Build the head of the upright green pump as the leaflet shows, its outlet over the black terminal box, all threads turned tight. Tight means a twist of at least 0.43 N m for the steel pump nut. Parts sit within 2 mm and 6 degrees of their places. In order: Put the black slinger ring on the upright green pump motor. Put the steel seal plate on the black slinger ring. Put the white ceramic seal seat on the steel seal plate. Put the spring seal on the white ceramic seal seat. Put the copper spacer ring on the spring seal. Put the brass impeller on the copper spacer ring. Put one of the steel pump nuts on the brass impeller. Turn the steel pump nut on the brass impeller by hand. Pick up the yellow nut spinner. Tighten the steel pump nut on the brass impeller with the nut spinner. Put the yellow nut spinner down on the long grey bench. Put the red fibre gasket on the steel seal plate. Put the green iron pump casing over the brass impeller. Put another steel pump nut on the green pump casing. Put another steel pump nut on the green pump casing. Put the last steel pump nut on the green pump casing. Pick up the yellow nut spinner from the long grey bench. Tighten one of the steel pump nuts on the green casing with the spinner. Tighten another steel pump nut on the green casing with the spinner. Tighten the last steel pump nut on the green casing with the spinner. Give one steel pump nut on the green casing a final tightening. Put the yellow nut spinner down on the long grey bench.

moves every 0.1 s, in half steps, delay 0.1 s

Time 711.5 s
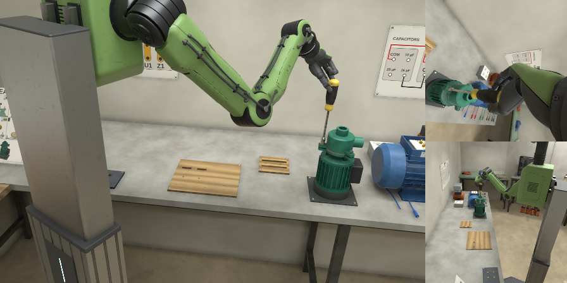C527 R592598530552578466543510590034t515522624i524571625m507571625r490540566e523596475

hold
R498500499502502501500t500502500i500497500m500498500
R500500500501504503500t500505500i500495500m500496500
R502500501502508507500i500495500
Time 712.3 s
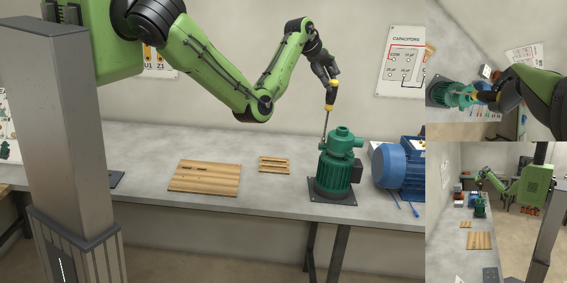C527 R592598530542584464552510585027t515524625i524567626m507566625r490540566e525593478

R511498498532576534500t501518495i499491497m499495497r500500497
R511498494538586530500t502521494i499490497m500492496
R508498490538590523500m500492497r500500497
R506498490541590516500i499490497m500491497r500500497
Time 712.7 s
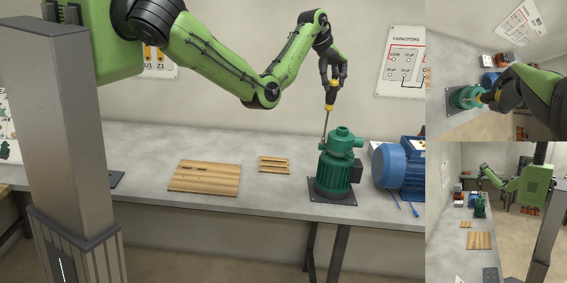C527 R593598530504596473585511551023t515527624i524565625m506566624r490540563e530585482

R504498491542590508500
R499500491545588500500r500500497
R495500490550586493500
R493502491558580484500t503520494r500501497
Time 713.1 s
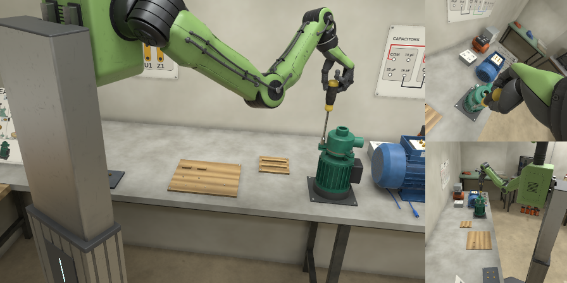C527 R593598529489599507599511493023t515527624i524564625m506566624r490540560e531585480

R491504490563568475500
R490506494560546472500
R493506495551526474500m500492498r500501499
R496506500530512484500
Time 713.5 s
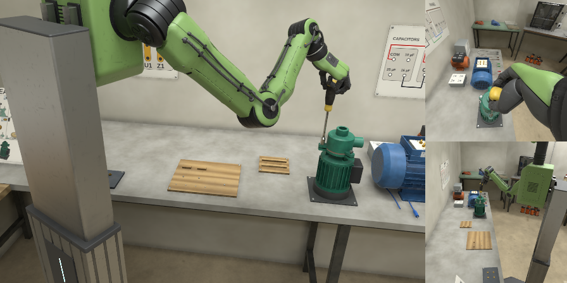C527 R593598528516587547587509452023t515527624i524563625m506566624r490541557e527595467

hold
R500502506503500499500r500501499
hold
Rt502515496i499494499m500494499
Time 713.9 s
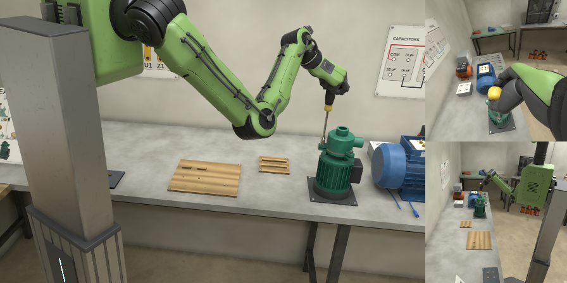C527 R592598528525579556585509449023t515527624i524563625m507566624r490542556e524598461

R499502502499500502500t501505499i500498500m500498500
R500500504493498506500t500499500i500501500m500501500r500499501
R503500508483494511500t500498500i500502500m500502500
R505498508472488517500t500497500i500503500m500503500
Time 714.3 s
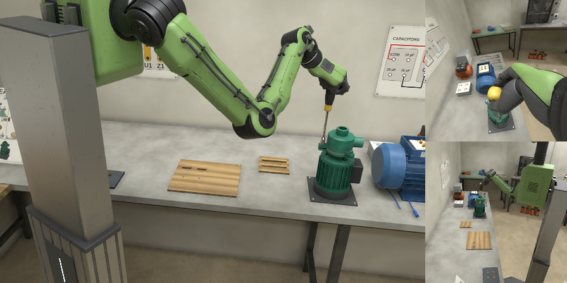C527 R592598528524580555585510449025t515525624i524564625m507567624r490542556e525597462

R506496511458474525500t500497500i500504500m500503500
R506494511447456527500
R506494511440432522500i500503500m500500501r500499504
R505496510441414514500i499503500m500500501r500499505
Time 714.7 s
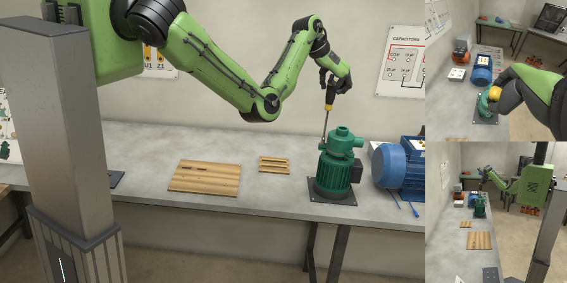C527 R593598529502595532592511463032t515522624i524568625m507570624r490542557e529590474

R502498511445404505500m500501501r500499506
R498498510450400496500r500499505
R494500510454400487500r500500504
R490502509455400478500
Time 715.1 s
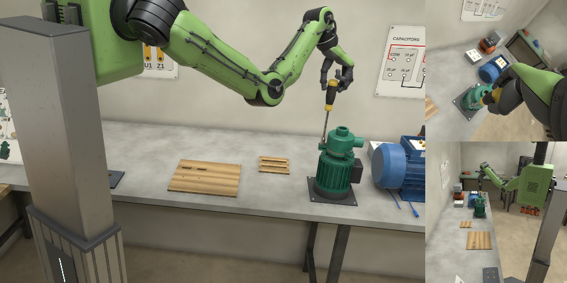C527 R593598530491599488597512523034t515522624i523571625m507571625r490540563e531584482

R487504506457402466500
R486504503460408459500
R487504501468426460500
R489502500479448466500
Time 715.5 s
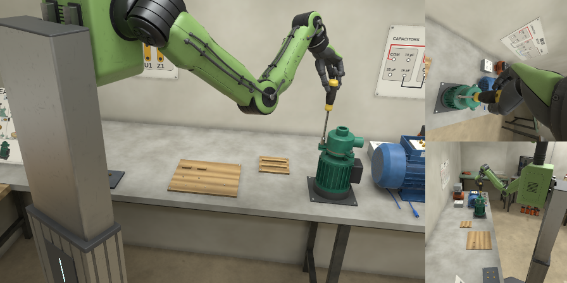C527 R592598530536586464558510581034t515522624i523571625m507571625r490541566e525593478

R494502500488472480500
hold
hold
R499500502500500500500
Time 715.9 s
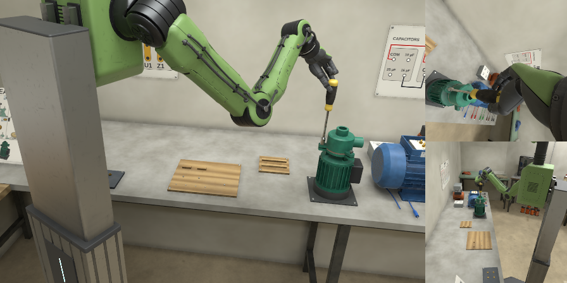C527 R592598530552578466543510590034t515522624i523571625m507571625r490541566e523596475

R499500502
hold
Rt500505500i500496500m499496500
R500500500502502501500i500495500m499495500
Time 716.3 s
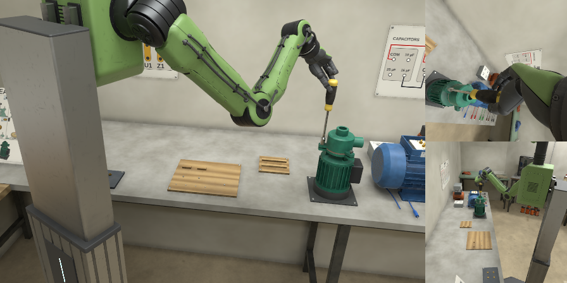C527 R592598530552578466543510590034t515522624i523571625m507571625r490541566e523596475

R500500500501504503500t500505500i500495500m500495500
R502500501502508507500t501504499i500498499m500499499
R502498501505514510500t501512497i500496498m500496498r500500498
R506498500510526519500t502519495i499492498m500493497r500500497
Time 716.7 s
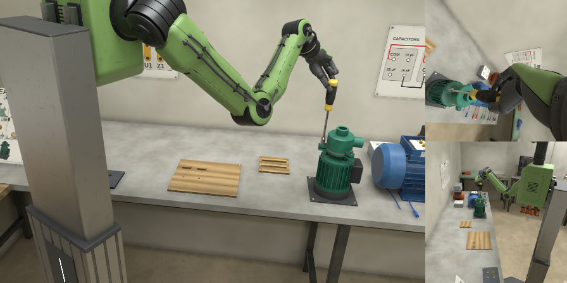C527 R592598530550580465546510588029t515524625i524568626m506568625r490541566e524595476

R508498501516542525500t502521494i499490498m500491497
R511498500526560533500r500500497
R510498497532576534500i499490497m499491497r500500497
R511498494537586531500
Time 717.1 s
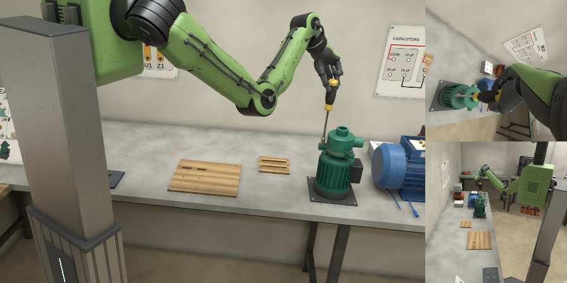C527 R592598530524590465567510573027t515526624i524568625m506568625r490541562e527589481

R509500493538590523500r500501497
R505500491541590516500
R502500490541590509500
R499502491546588503500i499493498r500501498
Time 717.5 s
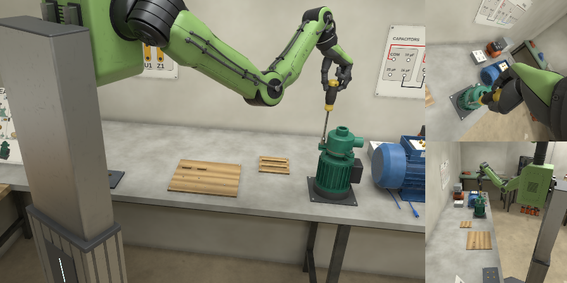C527 R593598530491599488597511523026t515526624i524566625m505567624r490541559e531584482

R497502492550586493500
R492504493558580484500
R490506492563568475500
R490508492560546472500
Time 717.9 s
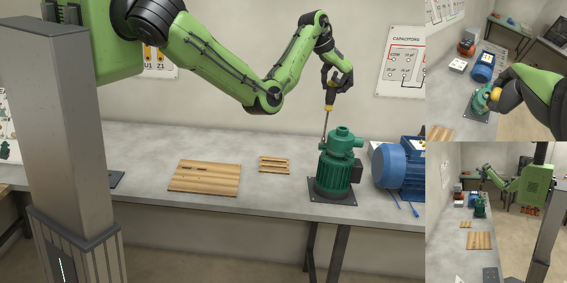C527 R593598529504594533592510462025t515526624i524565624m505567624r490542557e528592471

R491508495551526472500t501520494r500501499
R496506500531512482500
hold
R501504509503500499500
